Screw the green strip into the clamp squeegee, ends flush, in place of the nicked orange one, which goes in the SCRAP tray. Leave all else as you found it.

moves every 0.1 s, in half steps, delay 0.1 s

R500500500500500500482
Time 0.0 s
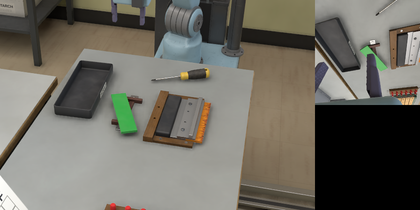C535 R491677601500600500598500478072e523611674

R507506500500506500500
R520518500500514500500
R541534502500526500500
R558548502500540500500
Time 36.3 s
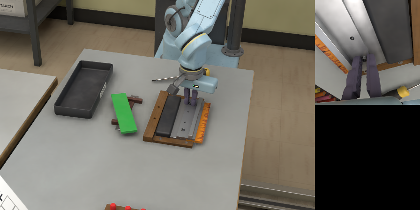C535 R527724566499600500402499519009e555631631

R501500494500386500500
R502500496500386500500
R502500496500384500500
R503500498500386500500
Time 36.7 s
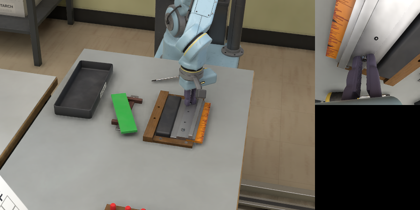C535 R528724565499600500422499437009e546628631

R503500498502386499500
R503500498502386499500
R504500499500386500500
R504500499500386500500
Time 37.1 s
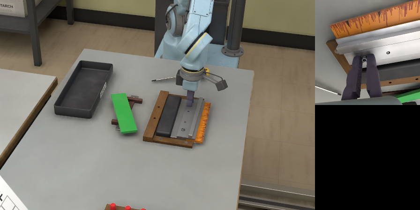C535 R528724565500600500486500401009e540627632

R506500501500384500500
R504500502500384500500
R502500503500388500500
R502500503500386500500
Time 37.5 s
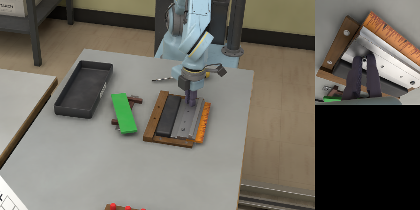C535 R530724565500600500574500433009e532626632

R502500503500384500500
R501500504500386500500
R501500504500388500500
R498500504500388500500
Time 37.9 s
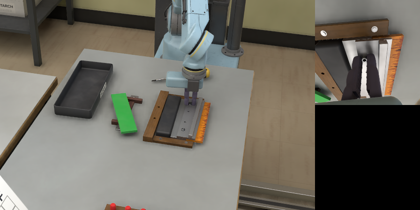C535 R530724566500600500600500503009e527625633

R498500504500392500500
R498500504500390500500
R498500504500392500500
R497500502499394498500
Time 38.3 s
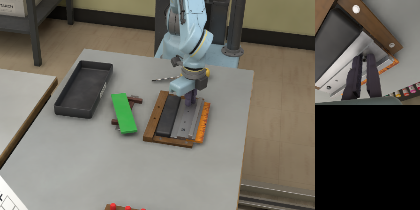C535 R530724567500600500565499576009e520626633

R494500502499394498500
R496500501500392500500
R496500501500392500500
R496500498500390500500
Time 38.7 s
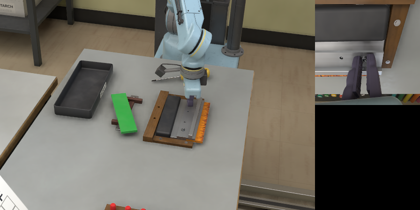C535 R529724567501600501489500599009e514626633

R496500498500392500500
R496500495499390498500
R496500498499396498505
R498500497500426500500
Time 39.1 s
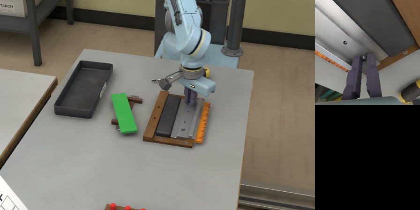C535 R528724567501600500420501560009e507628633

R499500498
R500500500500496500500
hold
R498500501
